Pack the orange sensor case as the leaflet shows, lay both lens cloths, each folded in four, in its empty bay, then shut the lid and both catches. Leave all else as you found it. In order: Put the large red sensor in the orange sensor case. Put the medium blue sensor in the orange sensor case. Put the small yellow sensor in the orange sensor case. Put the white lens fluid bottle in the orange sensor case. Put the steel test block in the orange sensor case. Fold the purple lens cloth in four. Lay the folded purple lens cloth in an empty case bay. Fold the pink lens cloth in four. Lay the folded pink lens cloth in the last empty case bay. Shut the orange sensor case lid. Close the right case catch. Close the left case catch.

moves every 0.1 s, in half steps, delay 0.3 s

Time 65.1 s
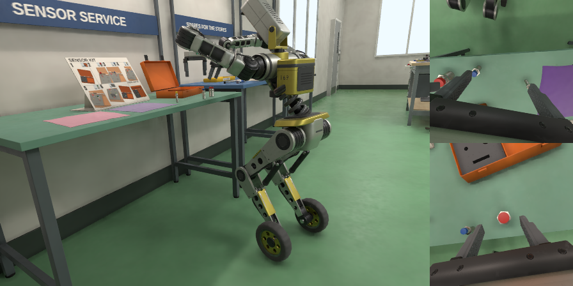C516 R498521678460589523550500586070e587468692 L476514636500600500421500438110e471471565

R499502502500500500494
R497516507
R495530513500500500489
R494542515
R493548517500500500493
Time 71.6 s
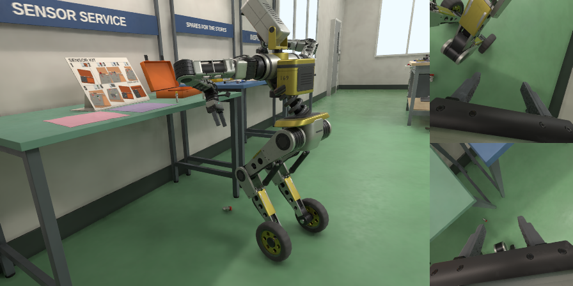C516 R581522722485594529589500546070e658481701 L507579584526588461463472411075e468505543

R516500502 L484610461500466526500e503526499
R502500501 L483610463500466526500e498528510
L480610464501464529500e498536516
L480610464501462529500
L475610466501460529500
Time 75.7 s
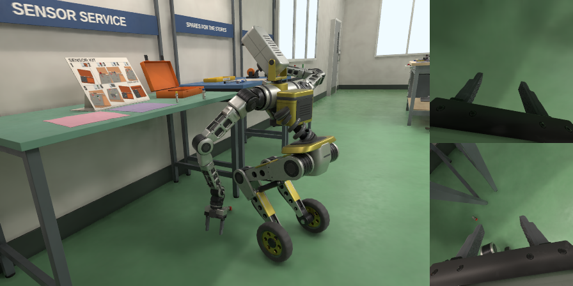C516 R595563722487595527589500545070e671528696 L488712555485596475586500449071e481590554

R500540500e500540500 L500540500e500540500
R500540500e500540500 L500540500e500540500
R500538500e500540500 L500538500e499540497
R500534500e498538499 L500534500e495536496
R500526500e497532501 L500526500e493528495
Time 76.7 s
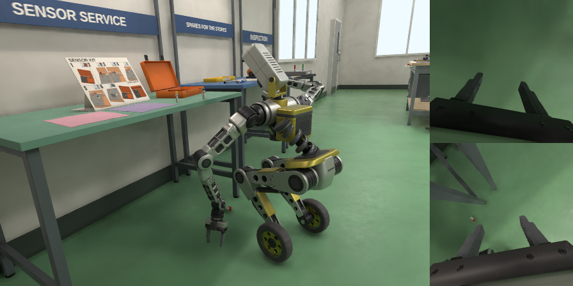C516 R594580722487595527589500545070e670547696 L488730555485596475586500449071e480609553

hold
B500500499
B500500495
B500500487
B499500479
L497500501 B499500470
B499500463
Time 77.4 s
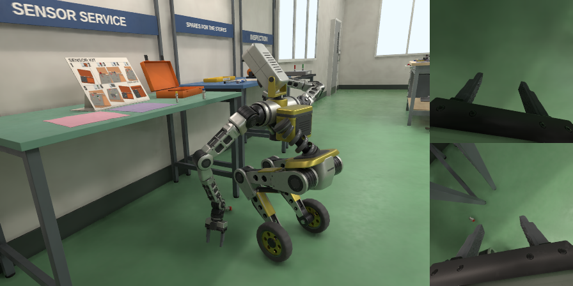C516 R596580722487595527590500544070e671547696 L488730556485596475586500449071e480609554

R502500501 B499500455
B499500448
B499500442
L501500503 B499500437
B499500431
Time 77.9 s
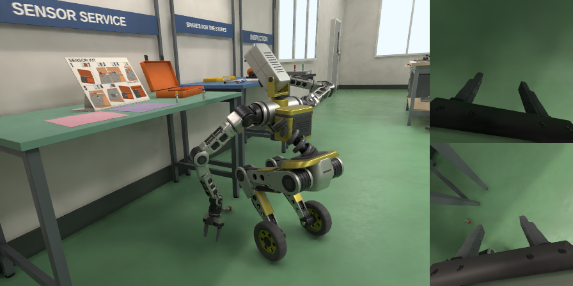C516 R613580720491596528595500532070e682548685 L484730570482596477578500438071e476609566

R501502498500502500500 B498500427
B498500423
B498500420
R502500501 B499500418
B498501417
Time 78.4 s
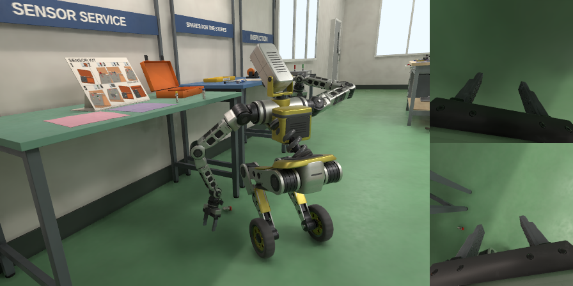C516 R644580709498595530600500506070e702548659 L481730597477596482560500420071e473609594

R500500500 B498501416
B498500416
B499500418
B498500420
B498500423
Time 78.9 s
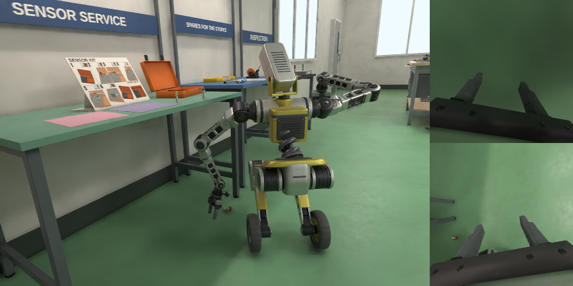C516 R677580685508595529597500475070e716548620 L487730629472596490532500405071e478609628

B498500426
B499500431
B499500436
B499500441
R499500502 B499500447
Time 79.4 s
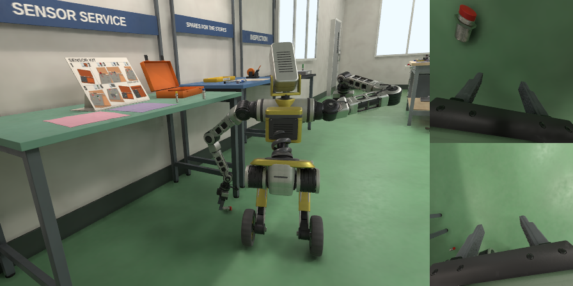C516 R699580655516595525586500448070e718548581 L501730656471596499504500400071e493609658

L498500499 B499500455
B499500462
B499500470
B500500477
R499500502 B500500486
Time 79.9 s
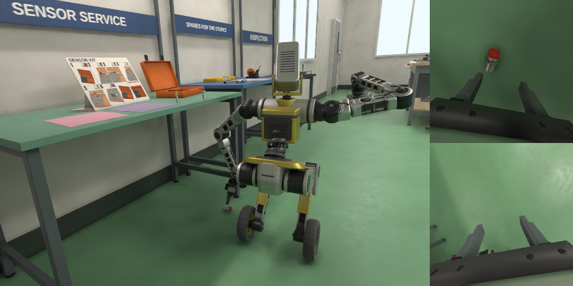C516 R709580632520595522574500432070e712548554 L515730671471596505484500401071e509609677

R499500502500498500500 L498500499 B500500494
hold
hold
hold
L497522503500504500493
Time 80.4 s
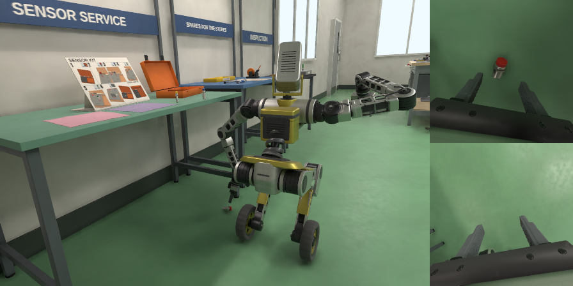C516 R711580624522595521570500428070e709548544 L520730675471596506478500402071e515609682

L496542505500508500487
L496552505500508500500
L496548505500508500500
L497530503
hold
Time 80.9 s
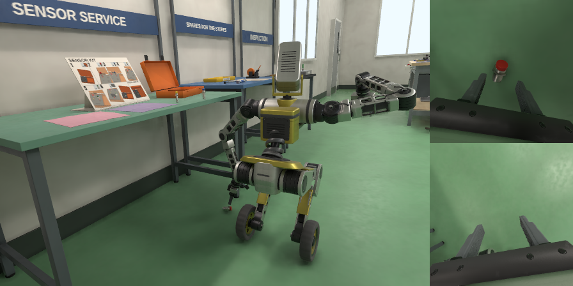C516 R711580625521595521570500429070e709548544 L519736676472596507474500403058e518612680

hold
hold
L503520499500500500495
L507538499500500500490
L508542497
L504534502
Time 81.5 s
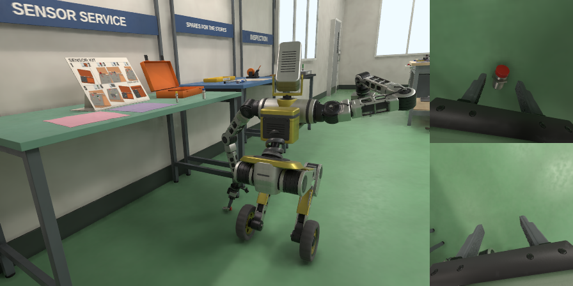C516 R711580625521595521570500429070e709548544 L518741677472596508472500404058e522617677

L500520500
hold
hold
L500500500502500501494
hold
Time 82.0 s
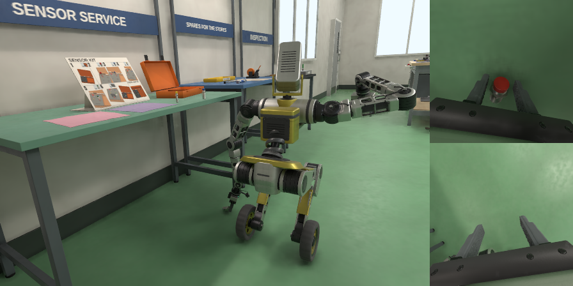C516 R711580625521595521570500429070e709548544 L519750676472596508472500404048e530625670

hold
hold
L500500500500500500460
L500500500500500500460
L500500500500500500490
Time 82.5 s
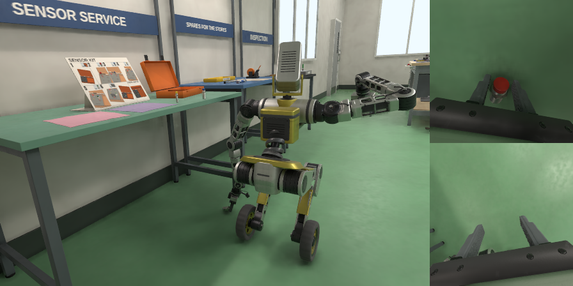C516 R711580625521595521570500429070e709548544 L519750676472596509472501404042e530625670

L500500500500500500490
L499500502500500500490
hold
hold
L500500500
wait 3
L500492500
L500480500
L500458500
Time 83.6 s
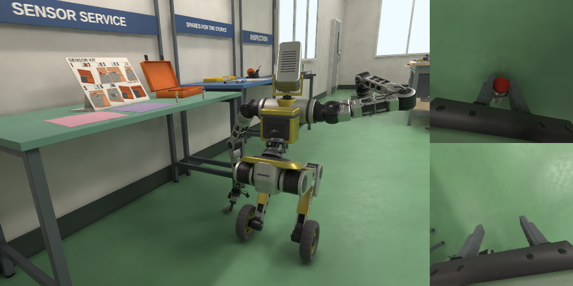C516 R711580625521595521570500429070e709548544 L519750677472595509472500404029e530625670

L501442498
L500430500
L503430499e461444538
L503444499
L501462498
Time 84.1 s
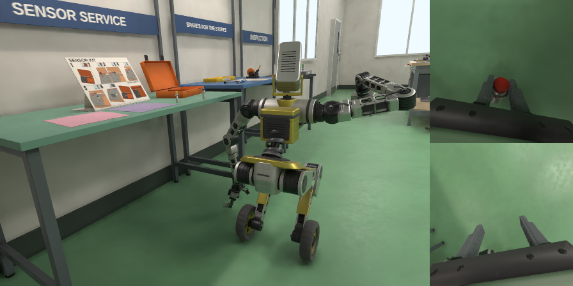C516 R711580625521595521570500429070e709548544 L519742676472596509472501404029e522618676

L498480499
hold
hold
hold
B500500502
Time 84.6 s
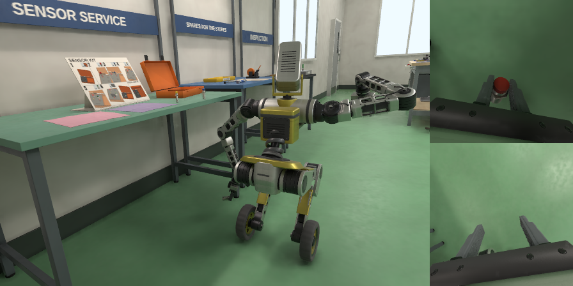C516 R711580625521595521570500429070e709548544 L520729676472596509472501404029e515608682

B500500508
B501500517
B501500526
R499500502 B501500535
B501500543
L499500497 B502500551
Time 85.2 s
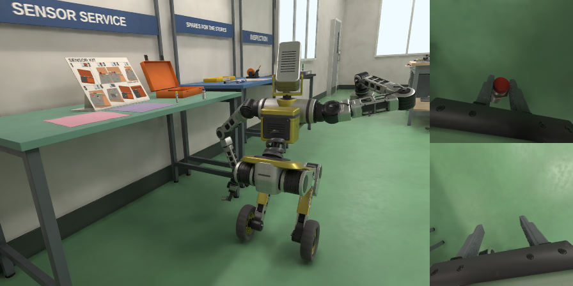C516 R710580628521595521572500430070e710548547 L518729674472596508474501403029e513608681

B502500558
R499500502 B502500564
L500498500 B502500569
B502500574
B502500578
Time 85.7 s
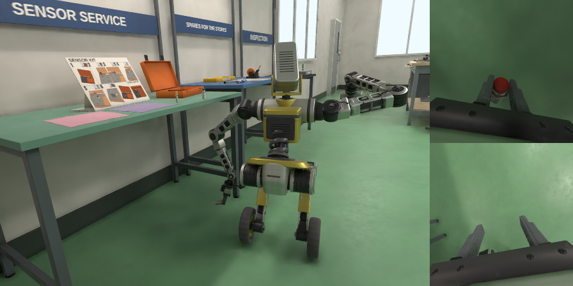C516 R703580649517595524582500443070e717547570 L505729662471596503491500400029e499608667

B503501580
B503501582
B503500583
R500500500 B502500583
B502500581
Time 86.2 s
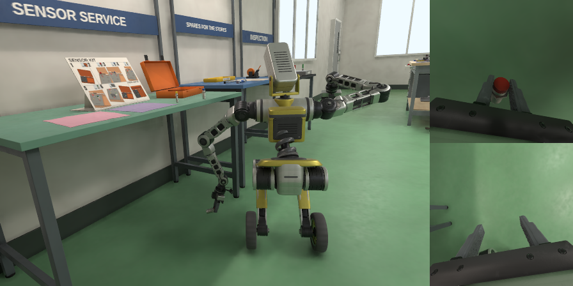C516 R683580679510595528595500468070e718547607 L490729637471596495519500402029e482608640

B502500578
B502500575
B502500571
B502500566
B502500560
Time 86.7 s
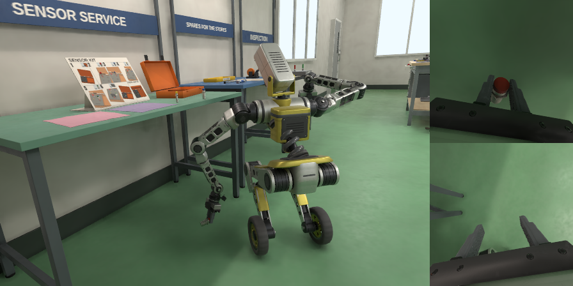C516 R653580705501596530600500499070e708547647 L481729606474596486548500412029e473608607

B502500553
B502500545
R502500501 B501500537
L499500502 B501500529
R503500499 B501500521
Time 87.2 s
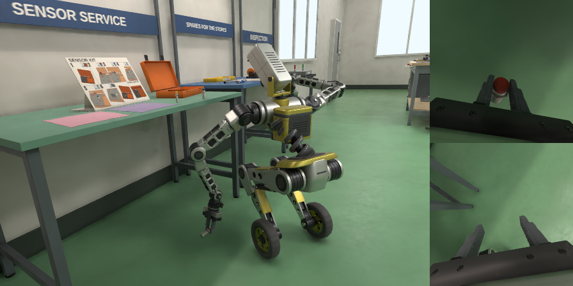C516 R625580718494595529597500522070e692547675 L482729581478596481567500426029e474608580

B501500511
L499498502
hold
hold
hold
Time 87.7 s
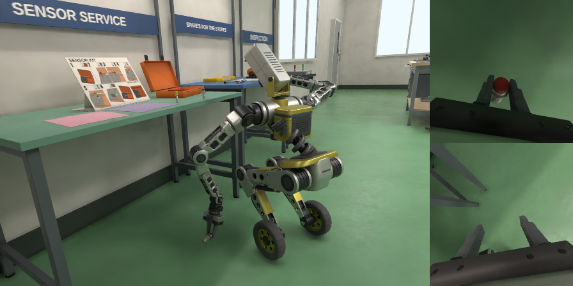C516 R613580721491595528595500532070e684548685 L483729571480596478574500433029e475608570

hold
R500498500 L500496500
R500492500e500492500 L500490500e500490500
R500484500e500482500 L500484500e500484500
R500478500e500476500 L500478500e502478501
R500472500e500472500 L500472500e500472500
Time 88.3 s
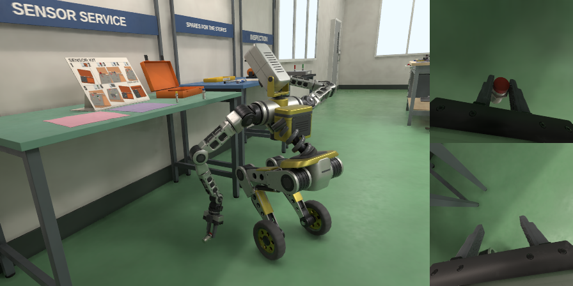C516 R613580721491595528595500532070e684548685 L483728572480596478574500433029e475608570

R500466500e500466500 L500466500e500464500
R500460500e500460500 L500460500e500460500
R500454500e500456500 L500452500e498454499
R500448500e497454501 L500448500e495450496
R500450500e497456501 L500448500e495452496
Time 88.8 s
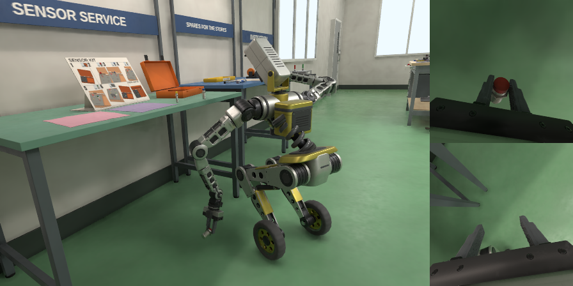C516 R613572721491595528595500532070e684541685 L483721572480596478574500433029e475601570

R500456500e500458500 L500456500e498456499
R500458500e500458500 L500458500e500458500
R500458500e500458500 L500458500e500458500
R500458500e500458500 L500458500e500458500
R500462500e500460500 L500460500e501460503
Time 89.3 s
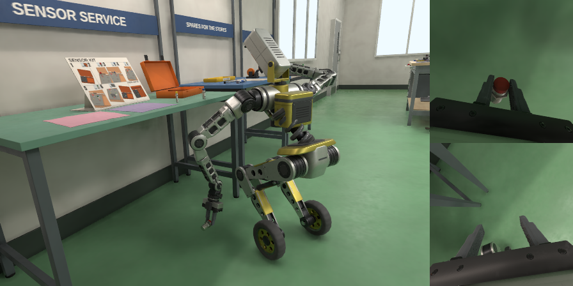C516 R613560721491595528595500532070e684529685 L483708572480596478574501433029e474589569

R500460500e500458500 L500460500e502460501
R500458500e500458500 L500456500e500456500
R500456500e500456500 L500454500e498454499
R500458500e500458500 L500456500e500456500
R500456500e500456500 L500456500e500456500
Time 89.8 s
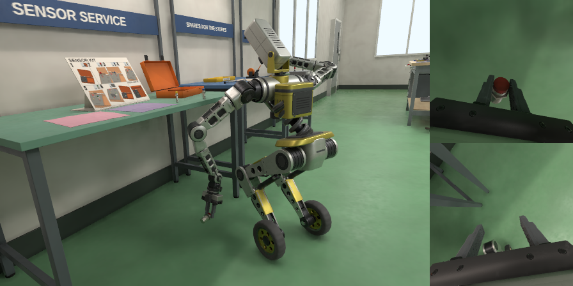C516 R613548721491595528595500532070e684518685 L483697572480596478574500433029e475577569

R500454500e500456500 L500454500e498456499
R500460500e500458500 L500460500e500460500
R500464500e500460500 L500462500e502462501
R500458500e500458500 L500458500e500458500
R500456500e500458500 L498456499e498456499
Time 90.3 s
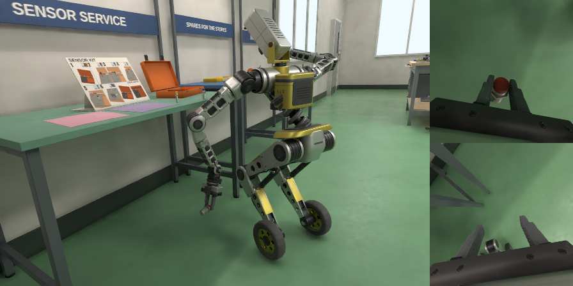C516 R613536721491595528595500532070e684506685 L483685572480596478574501433029e474565569

R500458500e500460500 L500458500e500458500
R500462500e500460500 L502460501e501460503
R500458500e500458500 L500458500e500458500
R500458500e500458500 L500458500e498458499
R500460500e500460500 L500458500e498458499
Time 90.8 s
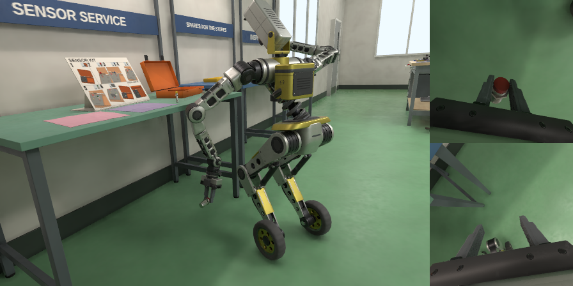C516 R613526721491595528595500532070e684495685 L483675572480596478574500433029e474554569

R500462500e500462500 L500460500e500460500
R500462500e500460500 L498462499e502460501
R500460500e500458500 L500460500e502458501
R500458500e500456500 L500456500e500456500
R502456501e500458500 L500456500e500456500
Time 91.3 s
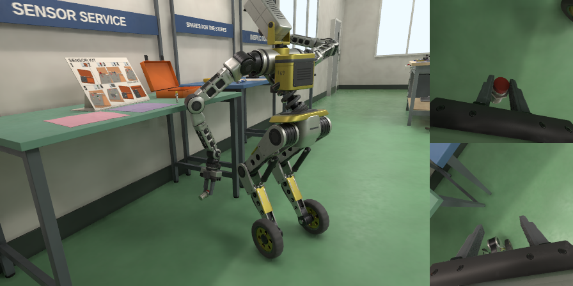C516 R613515721491595528595500532070e684484685 L483663572480596478574500433029e474543569

R502454501e500456500 L500454500e498454499
R500456500e500456500 L500456500e500456500
R498458499e500456500 L500456500e500456500
R500458500e500458500 L500458500e500458500
R500458500e500458500 L500458500e500458500
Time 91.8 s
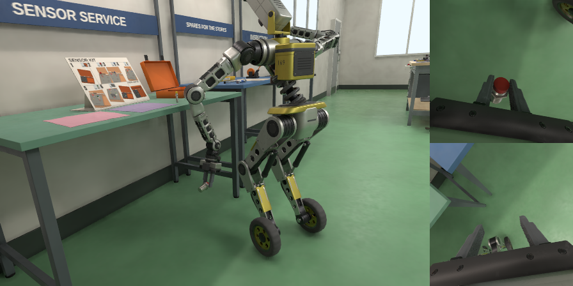C516 R613503721491595528595500532070e684472685 L483651572480596478574500433029e475532569

R500456500e500458500 L500456500e498456499
R500460500e500460500 L500458500e500458500
R500460500e500460500 L500458500e500458500
R500462500e500458500 L500460500e501460503
R500464500e501460498 L500464500e503462503
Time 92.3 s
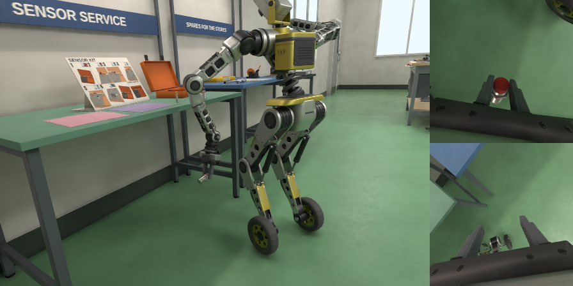C516 R613491721491595528595500532070e684461685 L483640572480596478574500433029e475520569

R500470500e503464499 L500470500e505468504
R502478501e503472499 L502476501e503476503
R502484501e500482500 L500484500e502482501
R500490500 L500490500e500490500
hold
